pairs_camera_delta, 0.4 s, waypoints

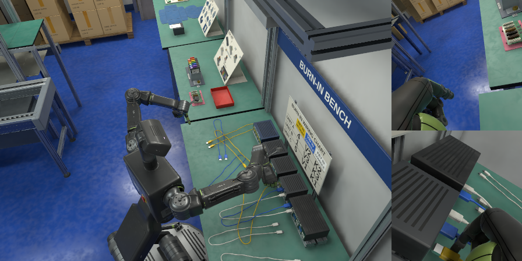R 430 300 1670, 27 66 70, 20 67 -71, 2, tips 16 35 125, 16 59 125, 7 45 63, -10 43 56, -22 42 51. L -74 -81 1934, 22 62 76, 56 56 -62, 72, tips 15 12 123, 15 -106 124, 6 -43 75, -10 -40 66, -21 -39 59. Base. Camera 1498, -8 -71 -70

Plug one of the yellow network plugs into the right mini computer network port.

R: position x=+7 y=-1 z=+0 rotation rx=+0.0 ry=+0.1 rz=+0.2 grip=-2 thumb thumb_x=+2 thumb_y=+11 thumb_z=-3 index index_x=+2 index_y=-11 index_z=-4 middle middle_x=+0 middle_y=+0 middle_z=+0 ring ring_x=-1 ring_y=+0 ring_z=+0 little little_x=+0 little_y=+0 little_z=+0 | L: position x=+0 y=+0 z=+0 grip=+1 thumb thumb_x=+0 thumb_y=+0 thumb_z=+0 index index_x=+0 index_y=+0 index_z=+0 middle middle_x=+0 middle_y=+0 middle_z=+0 ring ring_x=+0 ring_y=+0 ring_z=+0 little little_x=+0 little_y=+0 little_z=+0 | base forward=+0 left=+0 turn_left=+0.0
